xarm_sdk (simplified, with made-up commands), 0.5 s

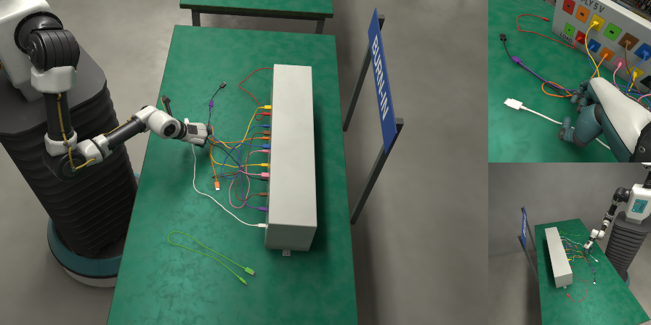R 341 -279 31, 13 26 -96, 89 -46 0, 15, tips 18 26 106, 17 69 108, 6 43 74, -10 40 66, -21 39 59. Base. Camera -206 -1154 1344, 38 43 -82, 77 -63 3
arm.set_servo_cartesian([340.5, -279.0, 31.1, -179.9, -17.0, 62.5])
arm.set_gripper_position(136)
arm.move_thumb(17.6, 25.7, 106.0)
arm.move_index(17.5, 68.5, 107.7)
arm.move_middle(5.8, 43.5, 74.1)
arm.move_ring(-10.0, 40.3, 66.1)
arm.move_little(-21.0, 39.5, 59.2)
base.move(0.0, 0.0, 0.0)

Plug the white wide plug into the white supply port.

arm.set_servo_cartesian([341.4, -274.1, 32.4, -180.0, -16.7, 63.0])
arm.set_gripper_position(137)
arm.move_thumb(17.5, 25.9, 106.0)
arm.move_index(17.5, 67.9, 107.7)
arm.move_middle(6.2, 43.0, 73.6)
arm.move_ring(-10.0, 40.0, 65.5)
arm.move_little(-21.4, 39.7, 58.7)
base.move(14.1, 64.0, 0.3)
